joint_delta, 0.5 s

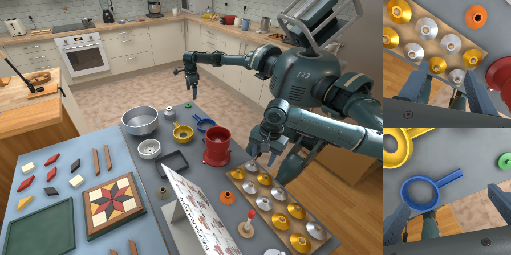R joints 47 71 -32 108 83 -110 40, 400 -402 212, 1 0 -100, -20 -98 0, 110. L joints 99 49 -88 107 -82 96 -102, 437 206 241, 0 -1 -100, 34 -94 1, 51. Torso joints 365. Base. Camera 863 500 779, -35 -69 -64, -88 48 -4

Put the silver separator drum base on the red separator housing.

R500500500500500499500500 L450579485381443469406489 B500500500
